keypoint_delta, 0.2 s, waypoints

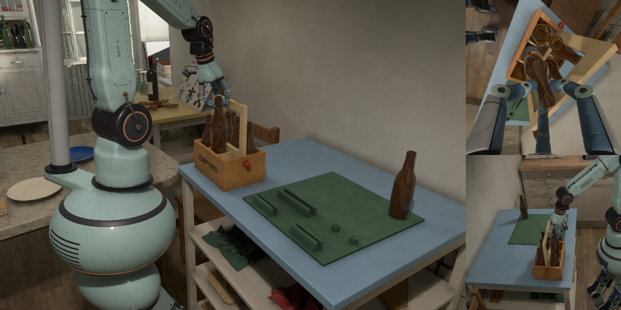R -47 314 1194, 25 96 15, 79 -29 54, 23, tips 0 -20 146, 17 10 146, -17 10 145. Base. Camera 596, 0 39 92, 100 -1 0

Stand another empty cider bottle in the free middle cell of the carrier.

R500526500512495508489503493t500511495i484491491m513494494 B500500500
